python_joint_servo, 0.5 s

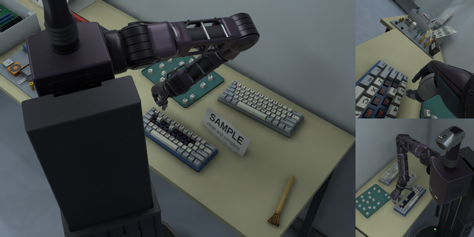R joints 39 78 -109 121 -29 -34 97, 267 -259 65, 0 0 -100, 93 37 0, 11, tips 12 23 104, 12 56 105, 5 36 62, -8 34 55, -18 32 48. Torso joints 810. Base. Camera -781 -10 1260, 62 -18 -76, -31 -95 -2
arm.servo_j([0.674, 1.368, -1.898, 2.120, -0.498, -0.586, 1.692])
arm.gripper.move(0.011)
arm.move_thumb(0.012, 0.023, 0.104)
arm.move_index(0.012, 0.056, 0.105)
arm.move_middle(0.005, 0.036, 0.062)
arm.move_ring(-0.008, 0.034, 0.055)
arm.move_little(-0.018, 0.032, 0.048)
torso.move(0.810)
base.move(0.000, 0.000, 0.000)

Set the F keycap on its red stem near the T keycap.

arm.servo_j([0.915, 1.239, -1.817, 1.841, 0.071, -0.638, 1.654])
arm.move_thumb(0.013, 0.023, 0.104)
arm.move_ring(-0.008, 0.033, 0.056)
arm.move_little(-0.018, 0.033, 0.050)
